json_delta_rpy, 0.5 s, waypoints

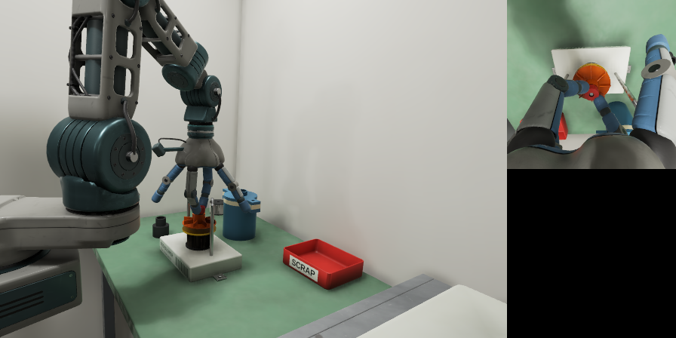R 448 -37 137, 0 0 -100, 89 46 0, 18, tips 0 -18 157, 111 0 149, 0 19 157, -111 0 148. Base. Camera -60 -621 375, 75 63 -19, 65 -76 5

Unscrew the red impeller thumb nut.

{"arm": {"rotation": {"roll": 0.1, "pitch": 0.0, "yaw": 17.1}, "grip": 0.17, "thumb": {"thumb_x": 0.0, "thumb_y": -6.0, "thumb_z": 0.4}, "index": {"index_x": 2.3, "index_y": 0.0, "index_z": -1.8}, "middle": {"middle_x": 0.0, "middle_y": 6.2, "middle_z": 0.4}, "ring": {"ring_x": -2.5, "ring_y": 0.0, "ring_z": -1.8}}, "base": {"forward": 0.1, "left": 0.0, "turn_left": 0.0}}
